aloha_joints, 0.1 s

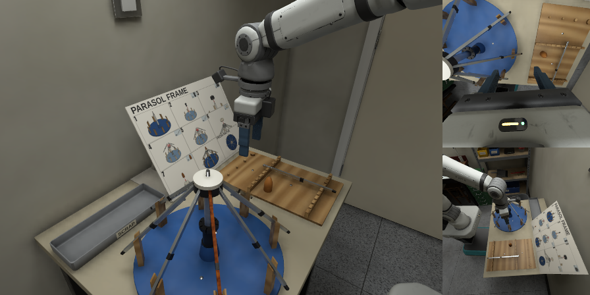R joints 8 12 103 -1 65 -24, 528 -67 223, 0 -1 -100, 27 -96 1, 76. Torso joints 347. Base. Camera 208 404 537, 57 -65 -50, -75 -66 1
[0.139, 0.210, 1.797, -0.009, 1.129, -0.413, 0.69, 0.347, 0.000, 0.000, 0.000]

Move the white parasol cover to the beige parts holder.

[0.045, 0.171, 1.774, -0.010, 1.193, -0.267, 0.69, 0.347, 0.000, 0.000, 0.000]
